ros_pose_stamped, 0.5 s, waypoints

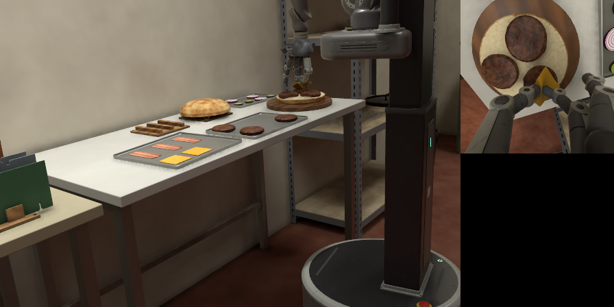R 410 -284 951, 0 0 -100, 82 -57 0, 1, tips 0 -5 175, 30 94 177, 0 19 177, -30 95 176. Base. Camera -424 1677 1252, 51 -81 -28, -86 -51 -8
pose: {position: {x: 0.4102, y: -0.2841, z: 0.9507}, orientation: {x: -0.886, y: -0.464, z: 0.002, w: 0.000}}
gripper: {position: 0.0010}
thumb: {thumb_x: 0.0000, thumb_y: -0.0053, thumb_z: 0.1750}
index: {index_x: 0.0303, index_y: 0.0943, index_z: 0.1765}
middle: {middle_x: 0.0000, middle_y: 0.0190, middle_z: 0.1767}
ring: {ring_x: -0.0303, ring_y: 0.0949, ring_z: 0.1760}
base: {forward: 0.0000, left: 0.0000, turn_left: 0.000}

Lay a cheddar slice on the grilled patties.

pose: {position: {x: 0.4051, y: -0.2801, z: 0.9365}, orientation: {x: -0.886, y: -0.464, z: -0.002, w: 0.003}}
gripper: {position: 0.0225}
thumb: {thumb_x: 0.0000, thumb_y: -0.0258, thumb_z: 0.1760}
index: {index_x: 0.0303, index_y: 0.1236, index_z: 0.1577}
middle: {middle_x: 0.0000, middle_y: 0.0239, middle_z: 0.1778}
ring: {ring_x: -0.0303, ring_y: 0.1183, ring_z: 0.1623}
